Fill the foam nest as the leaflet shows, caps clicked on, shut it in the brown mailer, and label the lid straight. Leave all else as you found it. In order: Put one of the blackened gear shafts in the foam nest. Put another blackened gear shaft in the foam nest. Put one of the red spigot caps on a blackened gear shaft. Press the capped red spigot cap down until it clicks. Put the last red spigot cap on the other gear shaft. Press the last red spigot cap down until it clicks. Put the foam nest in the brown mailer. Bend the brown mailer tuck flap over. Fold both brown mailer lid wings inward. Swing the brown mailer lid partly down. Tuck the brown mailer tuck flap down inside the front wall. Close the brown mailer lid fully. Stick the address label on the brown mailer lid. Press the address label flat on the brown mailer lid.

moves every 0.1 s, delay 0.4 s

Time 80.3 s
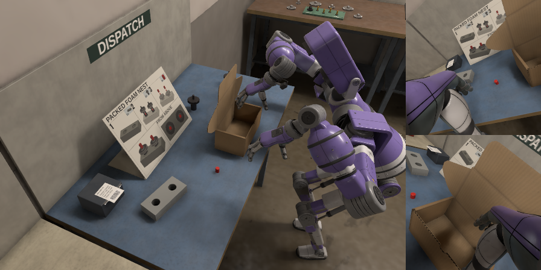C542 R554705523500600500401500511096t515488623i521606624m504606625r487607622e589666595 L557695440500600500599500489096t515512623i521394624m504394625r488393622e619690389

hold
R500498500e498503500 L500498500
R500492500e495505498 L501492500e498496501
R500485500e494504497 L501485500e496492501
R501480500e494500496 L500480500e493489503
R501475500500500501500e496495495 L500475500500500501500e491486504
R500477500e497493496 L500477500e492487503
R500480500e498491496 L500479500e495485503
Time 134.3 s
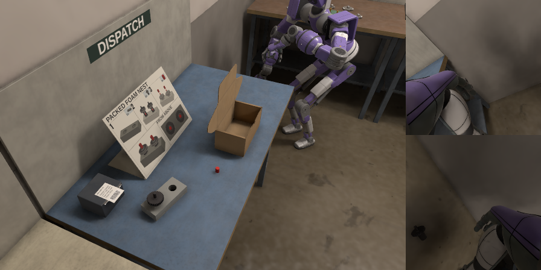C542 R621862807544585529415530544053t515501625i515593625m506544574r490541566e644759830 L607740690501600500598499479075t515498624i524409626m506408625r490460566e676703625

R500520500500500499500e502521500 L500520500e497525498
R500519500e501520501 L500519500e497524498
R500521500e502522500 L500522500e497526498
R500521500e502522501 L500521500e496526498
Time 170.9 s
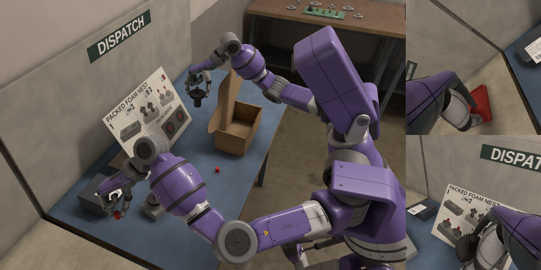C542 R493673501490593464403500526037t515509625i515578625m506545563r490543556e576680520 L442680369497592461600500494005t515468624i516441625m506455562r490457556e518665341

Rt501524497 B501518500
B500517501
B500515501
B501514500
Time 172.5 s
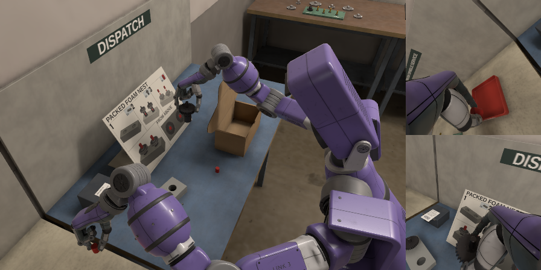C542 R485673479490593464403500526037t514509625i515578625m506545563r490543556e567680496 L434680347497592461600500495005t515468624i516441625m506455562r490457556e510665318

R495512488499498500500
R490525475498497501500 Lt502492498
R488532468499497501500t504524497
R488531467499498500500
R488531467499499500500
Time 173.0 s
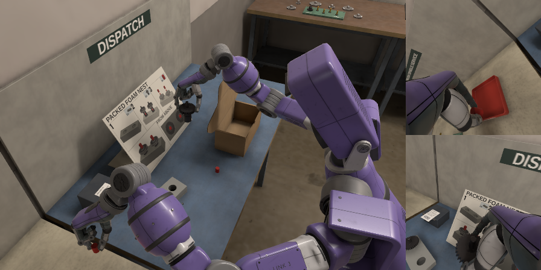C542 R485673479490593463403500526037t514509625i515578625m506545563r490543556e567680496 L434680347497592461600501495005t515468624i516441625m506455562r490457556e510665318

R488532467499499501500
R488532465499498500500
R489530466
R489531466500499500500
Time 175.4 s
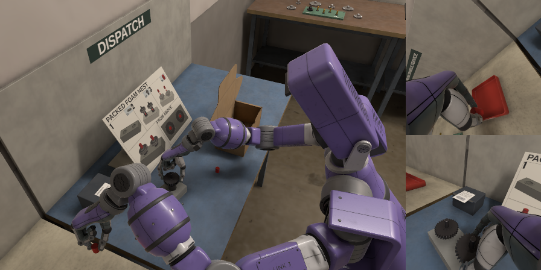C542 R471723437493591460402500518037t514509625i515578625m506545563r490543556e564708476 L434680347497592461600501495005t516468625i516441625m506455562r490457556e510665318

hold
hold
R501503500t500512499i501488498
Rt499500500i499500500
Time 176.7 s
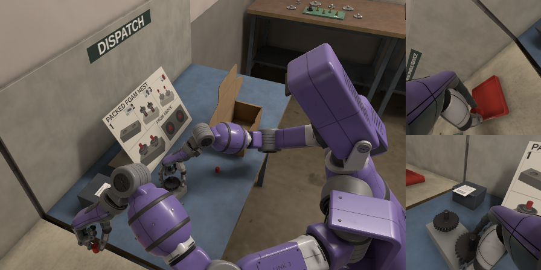C542 R471729437493591460402500518043t515505625i515582625m506545563r490543556e566711475 L434680347497592461600501495005t516468625i516441625m506455562r490457556e510665318

hold
hold
R500487500 L506507515500510500500
R501474500501500500500t500502500i500497500 L511515531499519500500t500491497
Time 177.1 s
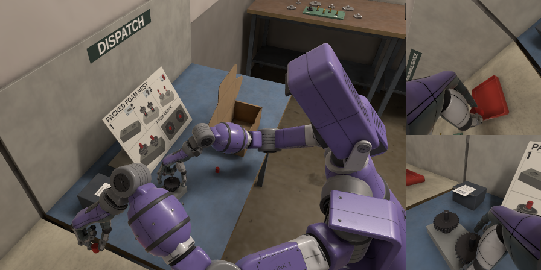C542 R471729437493591460402500518050t515501625i515592625m506543572r490541563e566711475 L434680347497592461600501495005t516468625i516441625m506455562r490457556e510665318

R504471502504497500500t500508500i500491500e493484508 L514518539499518501500
R510475504508493501500t500511500i500488500 L515519544500516500500
R523485511511489501500t500511500i500488500 L515519546500514500500
R535498518513487501500t500510500i500488500 L515517544500512500500
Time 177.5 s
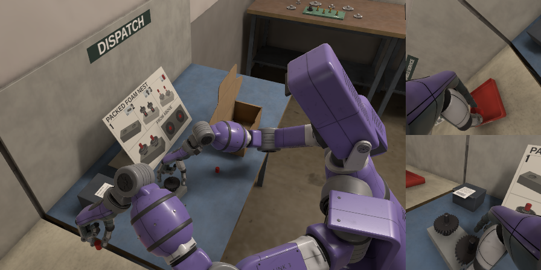C542 R471725437492591460402500518050t515502625i515592625m506544574r490540566e565710475 L436682351493592461599501484005t516468625i516441625m506455562r490457556e510666317

R541504522513487501500t500509500i500495500 L516517546500512500500
R542507523511489501500t500508500i500495500 L516516545500512500500e496507517
R542508524510489500500t500502499i501494499 L516517545500511499500e496506519
R541508524509489499500i500498500 L515516544500511499500e496507521
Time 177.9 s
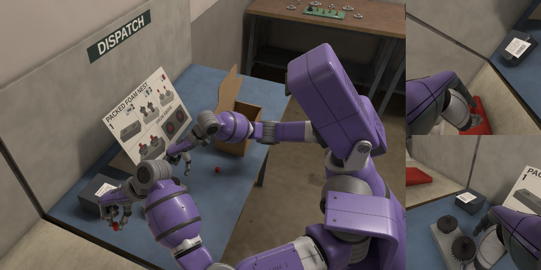C542 R476717440495595470400497508034t515512625i515580625m506544574r490540566e565705481 L441689368485592463593501464005t515468624i516441625m506455562r490457556e510672319

R540508526509489499500t500502500i500497500 L516517545500512499500e497508523
R539510526509488499500t501512498i501491498m500500498r500500498 L516517545501513500500
R532512523508487499500t500500501i499500500m500500501r500500501 L516517544501514500500
R524515517507487499500t500499501m500500501r500500501 L515520541500515499500
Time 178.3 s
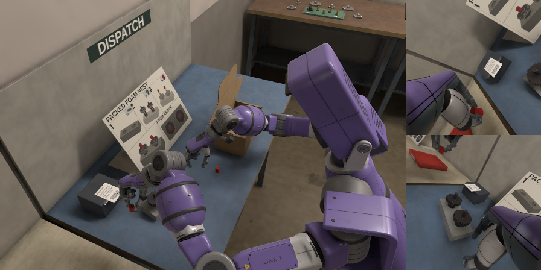C542 R496720452496599488401495488021t515521624i516570625m506544574r490541566e580705493 L448697390478591466584500447005t515468624i516441625m506455562r490457556e508676327

R513509510505491499500t499495501i499506501 L512522533501517499500
L509523524501517500500
L505515512501511500500
hold
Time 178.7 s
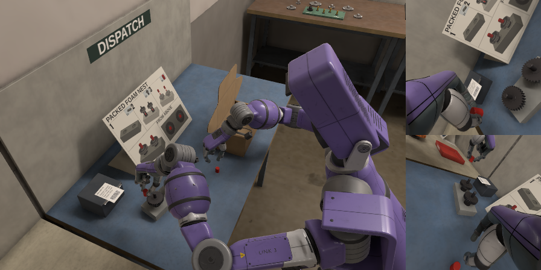C542 R512725463498600501405498469015t515525624i515567625m506543574r490540565e596701502 L455705410472592471572500430005t515468624i516441625m506455562r490457556e507680337

hold
R500501500
hold
R500500500
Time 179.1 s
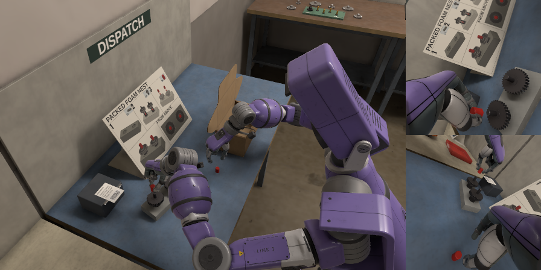C542 R514726465498600504407500464020t515522624i515571625m506544574r490541566e600700504 L458712419468592477557500418005t515468624i516441625m506455562r490457556e508684341

L499500500
L499500499
hold
hold
hold
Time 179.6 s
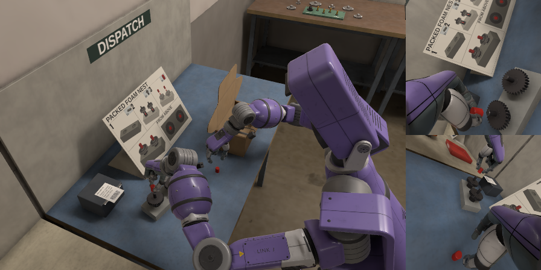C542 R514726465499600504407500464020t515522624i515571625m506544574r490541566e600700504 L458712419468592478557500418005t515468624i516441625m506455562r490457556e508685340

L501507501
L502512503
L502512502
L501509501
L500508500
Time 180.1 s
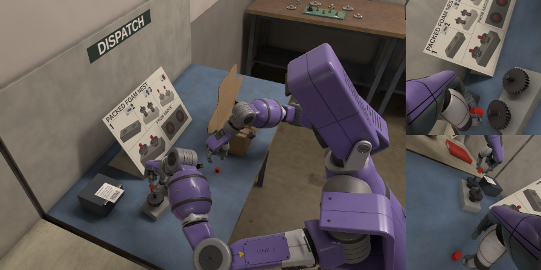C542 R514726465499600504407500464020t515522624i515571625m506544574r490541566e600700504 L458712419468592478557500418005t515468624i516441625m506455562r490457556e508685340

L500507500
L500505500
hold
hold
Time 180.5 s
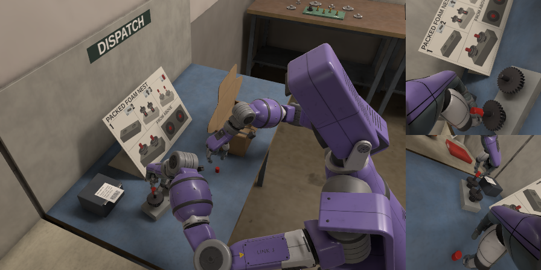C542 R514726465499600504407500464020t515522624i515571625m506544574r490541566e600700504 L458717420468592478557500418005t515468624i516441625m506455562r490457556e509687340

hold
L500505500
L500509500t500494498i501506498e500500499
L500507500t500498499i500502499
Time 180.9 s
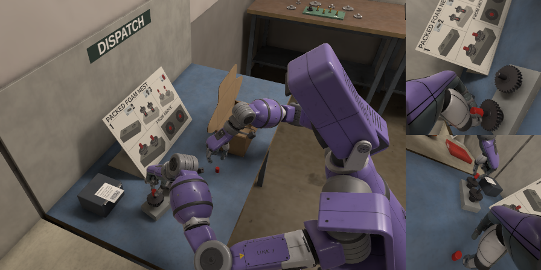C542 R514726465499600504407500464020t515522624i515571625m506544574r490541566e600700504 L458719420468592478557500418005t515468624i516441625m506455562r490457556e509688340

Lt500501500i500499500
Lt500501500i500499500
Lt500502500i500498500
Lt500502500i499498500
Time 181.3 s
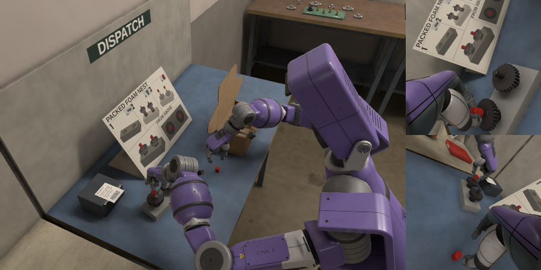C542 R514726465499600504407500464020t515522624i515571625m506544574r490541566e600700504 L458721420468592478557500418005t515468624i516440625m506455562r490457556e509688340

Lt500505500i499494500m500500502r500501502
Li499494500r500501505
Li500495500m500501507r500503506
Lm500501504r500502507
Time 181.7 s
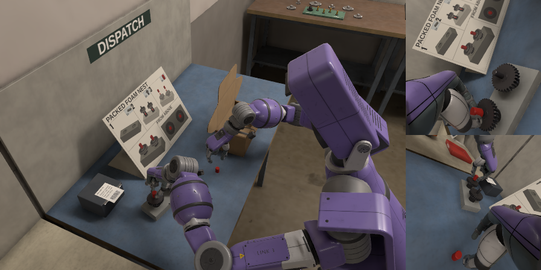C542 R514726465499600504407500464020t515522624i515571625m506544574r490541566e600700504 L458722420468592478557500418008t515470624i516438625m506455562r490457556e509688340

L500498500m500501507r500501505
L500488500m500500505r500500504
L499480501m500500505
L494486507
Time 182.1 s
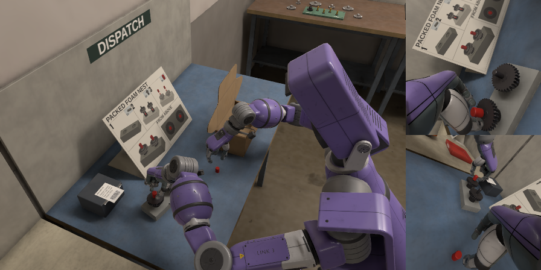C542 R514726465499600504407500464020t515522624i515571625m506544574r490541566e600700504 L458722420468592478557500418015t515474624i515432625m506456565r490459560e509688340

L489497513
L492505511
L497509504
L500511500
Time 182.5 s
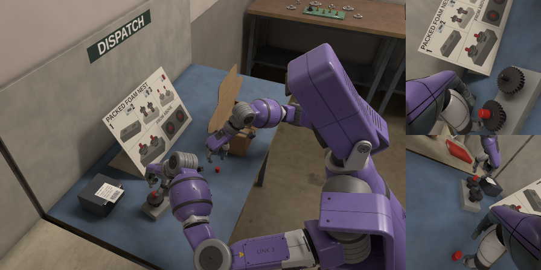C542 R514726465499600504407500464020t515522624i515571625m506544574r490541566e600700504 L458716420468592478557500418016t515475624i515431626m507457573r490460566e508686340

L500511499
L499511499
Lt505500501
L498510497t507500501
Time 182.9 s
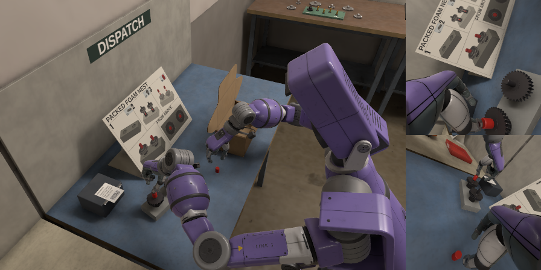C542 R514726465499600504407500464020t515522624i515571625m506544574r490541566e600700504 L455718424468592478557500418016t514475624i515431626m507457574r490460566e508686345

hold
R499502500 Lt508500501
R500512500 Lt509500501
R502522500
R502524500 Lt510500501
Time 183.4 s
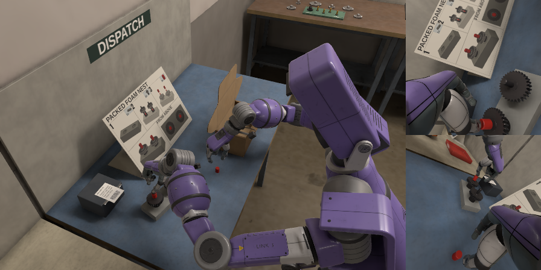C542 R514726465499600504407500464020t515522624i515571625m506544574r490541566e600700504 L455718424468592478557500418016t511475624i515431626m507457574r490460566e508686345

R500521500 Lt510500501
R499518500 Lt511500501
R499516500
R499510500 Lt512501501
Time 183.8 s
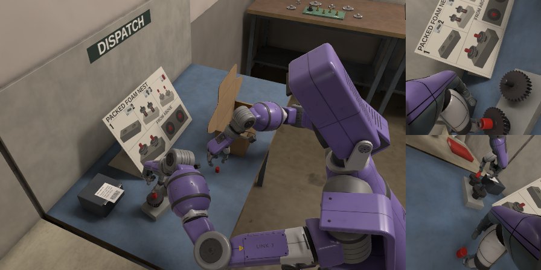C542 R515732464499600504407500464020t515522624i515571625m506544574r490541566e602702503 L455718424467592478557500418015t512474624i515431626m507457574r490460566e508686345

hold
hold
Rt500504500i500498500 Lt512501501
Rt500506500i500496500 Lt513501500
